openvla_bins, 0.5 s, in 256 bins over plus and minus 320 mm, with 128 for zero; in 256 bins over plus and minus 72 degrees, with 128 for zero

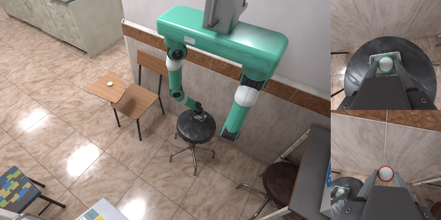R 534 -40 1381, 35 -3 94, 87 37 -32, 49. L 288 51 1596, 27 31 91, 78 48 -40, 49. Base. Camera 1880, -2 -62 -79

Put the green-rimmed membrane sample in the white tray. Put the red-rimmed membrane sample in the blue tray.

128 128 128 128 128 128 150 128 128 129 128 128 128 168 128 128 128
